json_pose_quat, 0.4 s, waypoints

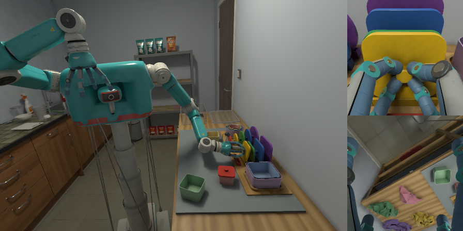R 355 -1 1386, 0 0 -100, 0 100 0, 126, tips 0 -73 123, 72 0 123, 0 72 123, -72 0 123. L 212 678 933, 20 96 -21, 72 0 69, 12, tips 0 12 122, 13 0 122, 0 -14 122, -13 0 122. Base. Camera 1001 215 1485, -93 11 -34, 15 99 -9
{"right": {"position": [0.355, -0.001, 1.386], "rotation": [0.001, 0.000, -1.000, 0.000], "gripper": 0.126, "thumb": [0.000, -0.073, 0.123], "index": [0.072, 0.000, 0.123], "middle": [0.000, 0.072, 0.123], "ring": [-0.072, 0.000, 0.123]}, "left": {"position": [0.212, 0.678, 0.933], "rotation": [0.177, -0.370, -0.685, -0.602], "gripper": 0.012, "thumb": [0.000, 0.012, 0.122], "index": [0.013, 0.000, 0.122], "middle": [0.000, -0.014, 0.122], "ring": [-0.013, 0.000, 0.122]}, "base": [0.000, 0.000, 0.000]}

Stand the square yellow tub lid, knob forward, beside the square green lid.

{"right": {"position": [0.355, 0.000, 1.386]}, "left": {"position": [0.212, 0.680, 0.927], "gripper": 0.000, "thumb": [0.000, -0.013, 0.103], "index": [-0.023, 0.000, 0.091], "middle": [0.000, 0.021, 0.093], "ring": [0.023, 0.000, 0.091]}}
